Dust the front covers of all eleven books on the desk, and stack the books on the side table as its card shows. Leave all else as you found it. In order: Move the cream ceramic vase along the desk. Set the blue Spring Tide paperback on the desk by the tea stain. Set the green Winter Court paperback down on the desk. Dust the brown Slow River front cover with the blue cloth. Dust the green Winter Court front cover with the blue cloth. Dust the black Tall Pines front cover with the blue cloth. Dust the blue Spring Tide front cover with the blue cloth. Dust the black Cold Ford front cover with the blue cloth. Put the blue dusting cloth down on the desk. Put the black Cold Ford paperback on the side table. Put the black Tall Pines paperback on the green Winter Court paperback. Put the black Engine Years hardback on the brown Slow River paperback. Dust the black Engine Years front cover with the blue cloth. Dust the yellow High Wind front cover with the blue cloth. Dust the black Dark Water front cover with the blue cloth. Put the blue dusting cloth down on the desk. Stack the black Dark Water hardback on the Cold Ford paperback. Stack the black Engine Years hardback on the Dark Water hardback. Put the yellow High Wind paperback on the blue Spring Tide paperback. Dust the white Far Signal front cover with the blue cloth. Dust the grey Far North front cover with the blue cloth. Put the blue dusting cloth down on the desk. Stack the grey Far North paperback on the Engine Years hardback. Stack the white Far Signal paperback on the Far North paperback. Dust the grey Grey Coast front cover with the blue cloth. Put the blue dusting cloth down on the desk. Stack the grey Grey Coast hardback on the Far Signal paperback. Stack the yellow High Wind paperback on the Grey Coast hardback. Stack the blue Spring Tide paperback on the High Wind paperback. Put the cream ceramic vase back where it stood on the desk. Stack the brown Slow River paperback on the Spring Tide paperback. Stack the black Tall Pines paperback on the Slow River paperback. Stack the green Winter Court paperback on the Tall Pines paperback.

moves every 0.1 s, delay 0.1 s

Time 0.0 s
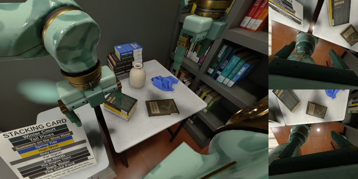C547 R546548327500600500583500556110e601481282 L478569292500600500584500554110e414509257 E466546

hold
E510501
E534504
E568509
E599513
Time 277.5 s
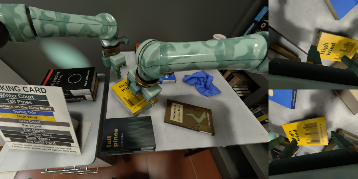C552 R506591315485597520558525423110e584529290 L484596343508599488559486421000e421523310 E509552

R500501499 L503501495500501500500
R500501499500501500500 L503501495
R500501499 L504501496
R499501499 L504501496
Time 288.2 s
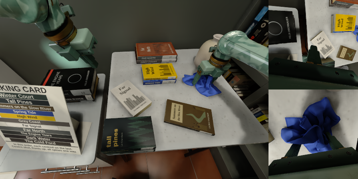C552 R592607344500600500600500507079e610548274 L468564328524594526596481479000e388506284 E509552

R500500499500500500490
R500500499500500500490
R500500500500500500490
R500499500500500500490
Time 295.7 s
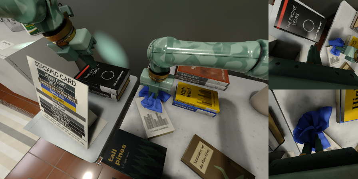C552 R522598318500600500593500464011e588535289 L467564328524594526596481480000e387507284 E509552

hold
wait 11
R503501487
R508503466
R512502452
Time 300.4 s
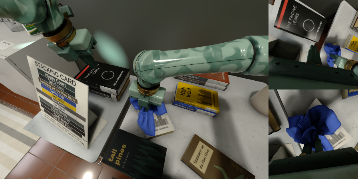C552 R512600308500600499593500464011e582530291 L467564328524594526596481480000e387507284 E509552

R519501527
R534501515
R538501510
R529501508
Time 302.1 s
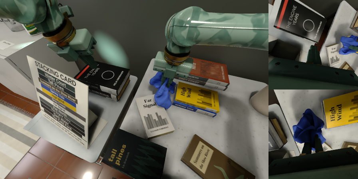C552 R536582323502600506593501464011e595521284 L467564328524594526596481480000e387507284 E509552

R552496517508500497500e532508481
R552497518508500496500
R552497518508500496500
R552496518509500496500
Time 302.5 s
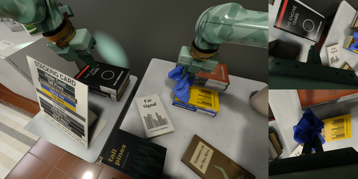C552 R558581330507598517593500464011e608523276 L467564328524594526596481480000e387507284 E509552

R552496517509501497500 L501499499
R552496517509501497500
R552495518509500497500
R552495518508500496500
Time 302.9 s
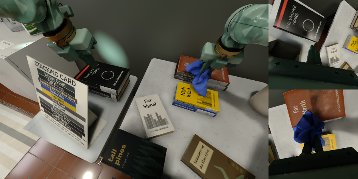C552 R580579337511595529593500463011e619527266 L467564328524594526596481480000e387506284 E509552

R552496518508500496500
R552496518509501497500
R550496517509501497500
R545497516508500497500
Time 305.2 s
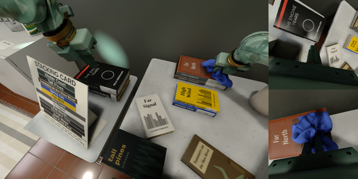C552 R604594353518587546593500463011e623541262 L467564328524594526596481480000e387506284 E509552

R445502521
R445501521
R445501521
R462500529
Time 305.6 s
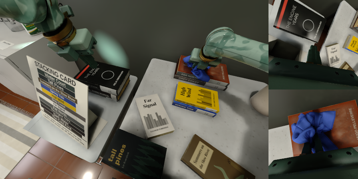C552 R581594363519587546593500463011e609542276 L467564328524594526596481480000e387506284 E509552

R490500543501500500500
R520501535
R542501508
R555501486
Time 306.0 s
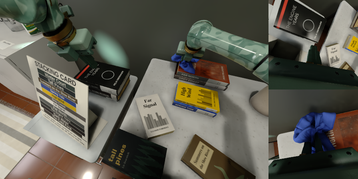C552 R575595376519587545593500463011e594543285 L467564328524594526596481480000e388506284 E509552

R559501478
R558501477
R558502477
R558502477
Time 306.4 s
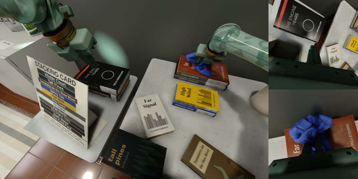C552 R599595368518586547593500463011e613544272 L467564328524594526596481480000e387507284 E509552

R558502476
R544502470
R517502460
R496502452499500500500
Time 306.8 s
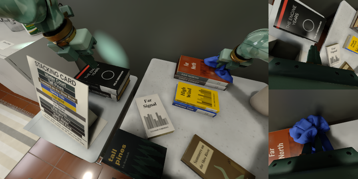C552 R617595359518586547593500463011e622545262 L467564328524594526596481480000e387507284 E509552

R488502449
R490503460
R496503479
R500502493
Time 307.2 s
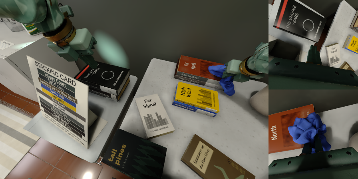C552 R614595341519586547593500463011e631544248 L467564328524594526596481480000e387507284 E509552

hold
R501502498
R493502501 L500499499
R476502509
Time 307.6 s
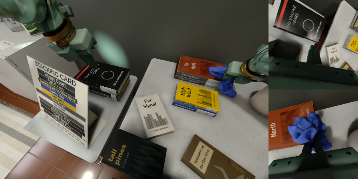C552 R614595340519586547593500463011e631544247 L467564328524594526596481480000e387506284 E509552

R460502515
R453502518
R452502518
R453501519500500501500
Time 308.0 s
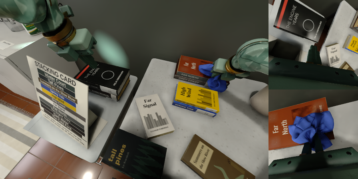C552 R600595345519586546593499463011e626545257 L467564327524594526596481480000e387506284 E509552

R452501519
R452502519
R452502518
R453501518
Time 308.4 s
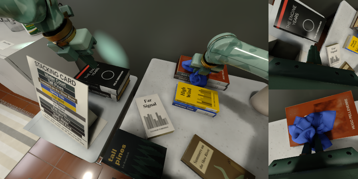C552 R580595354519587546593500463011e614546271 L467564327524594526596481480000e387506284 E509552

R464501523
R489501533
R510501541
R519501545501500500500
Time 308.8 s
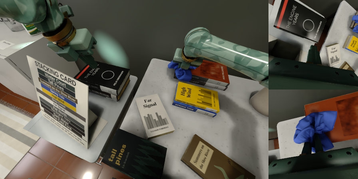C552 R566595364519587546593499463011e600547282 L467564327524594526596481480000e388506284 E509552

R520500545
R520500546
R526500534
R537501508
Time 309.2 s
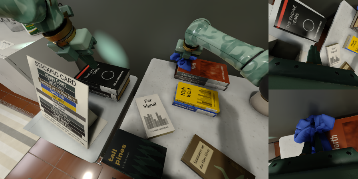C552 R573595382518588545593500463011e586546289 L467564327524594526596481480000e387506284 E509552

R548501488
R553501480
R552502480
R550502480
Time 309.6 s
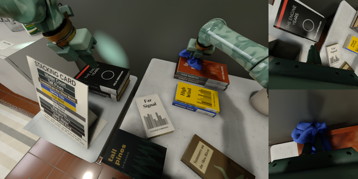C552 R590595381518587546593500463011e595547285 L467564327524594526596481480000e387506284 E509552

R551502479
R552502479
R552502480
R551503480
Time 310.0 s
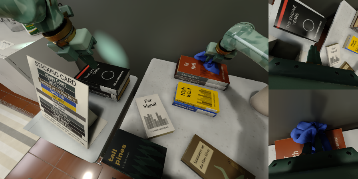C552 R610595373518587547593500463011e609549276 L467564327524594526596481480000e387507284 E509552

R539503473
R512503458
R490503446
R481503442
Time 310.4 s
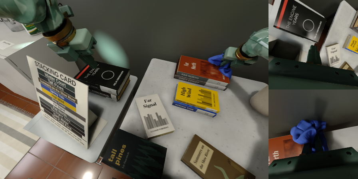C552 R623595362518586547593500463011e620549264 L467564327524594526596481480000e387506284 E509552

R483503452498500501500
R491503473
hold
hold
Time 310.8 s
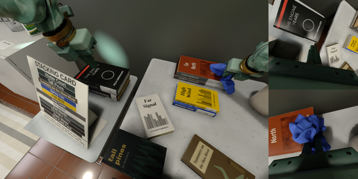C552 R616595344519586547593500463011e629549250 L467564328524594526596481480000e387507284 E509552

hold
hold
hold
hold
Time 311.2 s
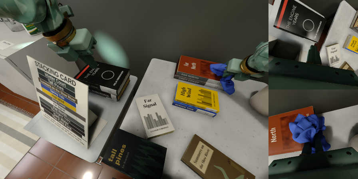C552 R616595344519586547593500463011e629549250 L467564327524594526596481480000e387506284 E509552

hold
R501493499
R501485499
R500471499
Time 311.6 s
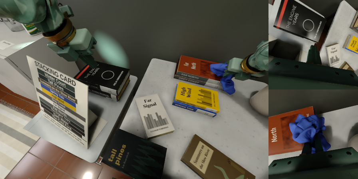C552 R616593344518587546593500463011e629549250 L467564327524594526596481480000e387506284 E509552

R496462496499500500500
R483465490495499501500
R469476482491497502500
R458490476488495503500
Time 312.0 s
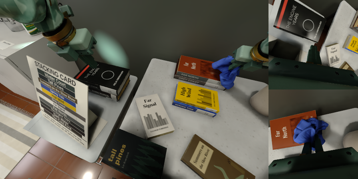C552 R611580341517589543594500465011e629544251 L467564327524594526596481480000e387506284 E509552

R452500472487495503500
R450506471486495504500
R450506470485494504500
R450506470485494504500
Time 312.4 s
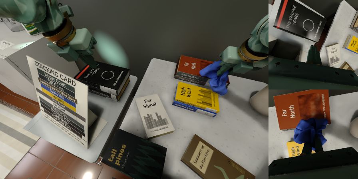C552 R591580331509596527596499472011e627540256 L467564327524594526596481480000e387506284 E509552

R449506470485494504500
R450505470486495503500
R454504472487495503500
R464503478490496503500
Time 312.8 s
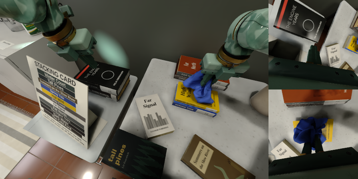C552 R570582319503600509598499480011e621537264 L467564327524594526596481480000e387506284 E509552

R476502485493497503500
R488501492
hold
R499500499499499500500
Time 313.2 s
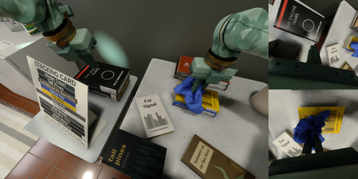C552 R561583314500600501599500483011e617535269 L467564327524594526596481480000e387506284 E509552

hold
hold
hold
B499494495
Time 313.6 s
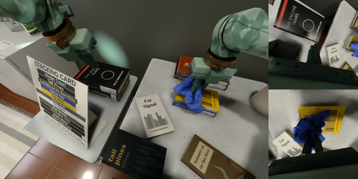C552 R561583314500600500599500484011e617535269 L467564327524594526596481480000e387506284 E509552

B496483486
B494470476
B491460467
B489453461
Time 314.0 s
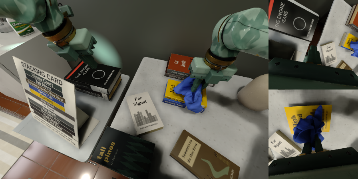C552 R561583314500600500599500484011e614535271 L467564327524594526596481480000e384507283 E509552

B488450458
B489450459
B490455463
B492463470
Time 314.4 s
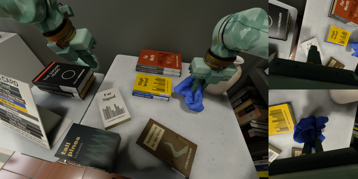C552 R561583314500600500599500484011e613535272 L467564327524594526596481480000e383506283 E509552

B495475479
B498488490
hold
hold
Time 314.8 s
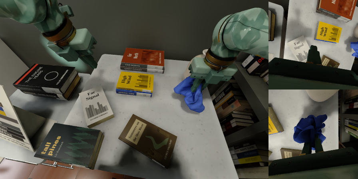C552 R561583314500600500599500485011e616535269 L467564327524594526596481480000e387506284 E509552

hold
hold
R498504500 L499500499
R496510500 L497500500
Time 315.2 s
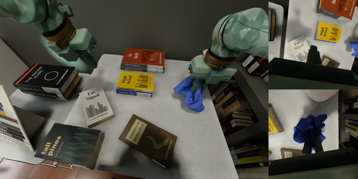C552 R561583314500600500599500484011e617535269 L467564327524594526596481480000e387506284 E509552

R497521500
R499531500
R500538499 L500499499
R500538499
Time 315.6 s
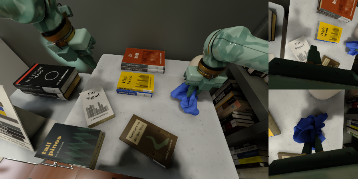C552 R560596314500600499599499484011e616543269 L466564328524594526596481480000e387507284 E509552

R500530499
R500521500501500501539
R500511500
hold
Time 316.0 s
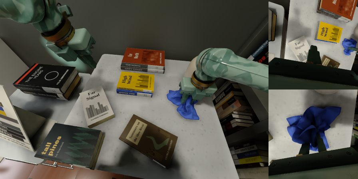C552 R560605314500600500599500484037e616549269 L466564327524594526596481480000e387507284 E509552

hold
hold
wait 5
R500494499
R500487499
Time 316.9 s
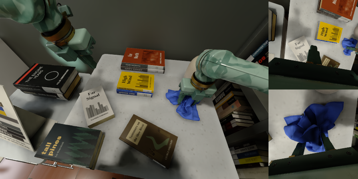C552 R560606314500600500599500484050e616549268 L466564327524594526596481480000e387507284 E509552

R500477499
R500469500
R500465500500500499500
R500466499
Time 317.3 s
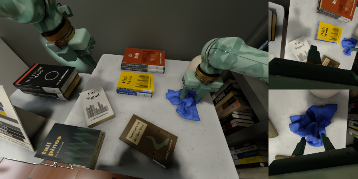C552 R560593314500600501599500484050e617541269 L466564327524594526596481480000e387507284 E509552

R500473499
R500482500e499492501
R500492500
hold
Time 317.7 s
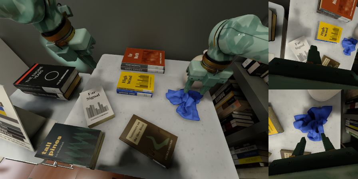C552 R560585315500600500599500484050e617537270 L466564328524594526596481480000e387507284 E509552

R500499499
hold
L501499499 B500501499
B501509496
B503524491
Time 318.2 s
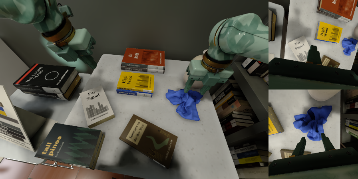C552 R560585314500600500599500484050e616537270 L467564328524594526596481480000e387507284 E509552

B504539485
L496501501 B505547481
B506548480
B505542483
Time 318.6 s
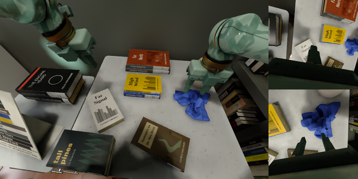C552 R561585314500600500599500484050e619537270 L467564328524594526596481480000e389507282 E509552

B503530488
hold
hold
R502500499
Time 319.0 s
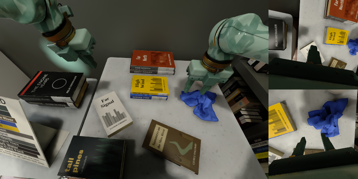C552 R561585314501600500599499484050e617537269 L467564328524594526596481480000e388507284 E509552

hold
hold
hold
hold
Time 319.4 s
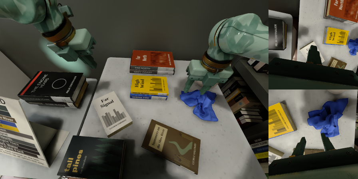C552 R560585314500600500599500484050e617537270 L467564328524594526596481480000e387507284 E509552

hold
hold
R500499506501500500497 L504499505500500500510
R500499515503499501491 L509499513500500499520
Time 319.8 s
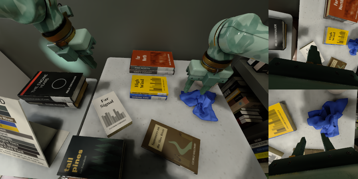C552 R560585315500600500599500484050e616537270 L467564328524594526596481480000e387507284 E509552

R501500529506499501500 L517500524501500499500
R501500540509498502492 L523500534501500499517
R501499547510498502500 L527499540501499498500
R502498550511498502493 L529499542502499498516
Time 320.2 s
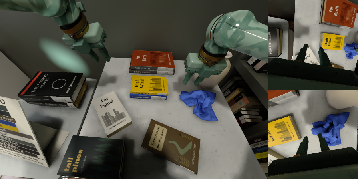C552 R561585328498600509599503487033e614539272 L475564339525593526596480480037e394506290 E509552

R502498551511498502500 L530498542502500498500
R502498550511498502493 L530499542502500498516
R502498550511498502500 L530501542502499497500
R503499549512498502493e489506507 L530504542503499497515e538510519
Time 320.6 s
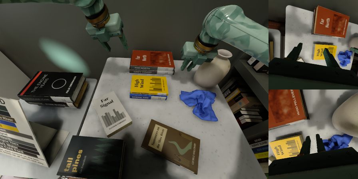C552 R562585349495597522599508490019e607543278 L488565357527592527595477480069e409507301 E509552

R503501547512498502500e481512511 L529511540e540514518
R503502546511498502496 L528518539502500498512e541519517
R502504542510498502500 L525525536502500498500e539525515
R502506538509499501494 L523531532502500498510
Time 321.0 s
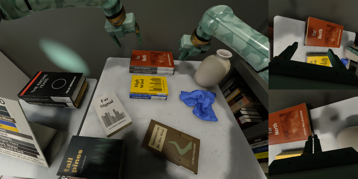C552 R563586368491593535599512494006e598547283 L500571373530591528595475480096e427513308 E509552

R502506535509499501500 L521533530
R502505531508499501500 L519532527502499499504
R502504523506499500500 L514524519503499499500
R501502515505500500500 L509515512
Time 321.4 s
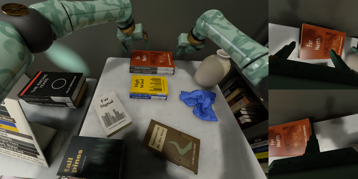C552 R564590382488589544599514497000e589549287 L509584384532590529594473480110e443527312 E509552

R500500507 L504506506
hold
hold
L499499500
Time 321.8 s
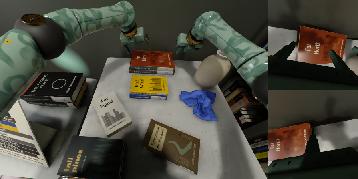C552 R565590385488587547599514498000e586549288 L510587387532590530594473480110e449531313 E509552

R500500499 L499500500
R501505498 L500504500
R501512497 L501510500
R501519497 L502517499
